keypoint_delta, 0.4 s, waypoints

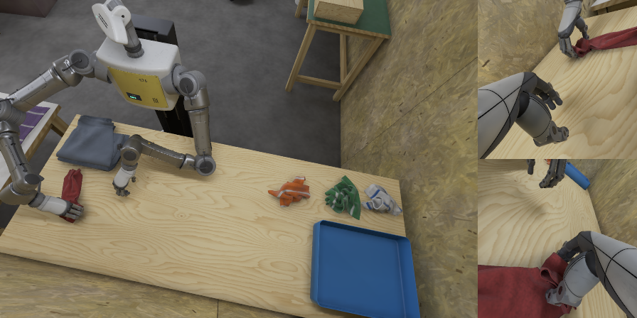R -708 1130 233, 1 100 0, 95 -1 -31, 51, tips 13 16 134, 25 83 136, 7 84 135, -12 84 132. L -456 1075 342, 1 100 0, 53 0 85, 43, tips 14 -21 134, 25 -80 135, 6 -81 135, -11 -81 131. Base. Camera 1150, 7 90 42, 100 -8 0

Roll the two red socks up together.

R505501498526500492473501509t501506501i500496500m500496500r500496499 Lt500500500i500500500m500500500r500500500 B500500500
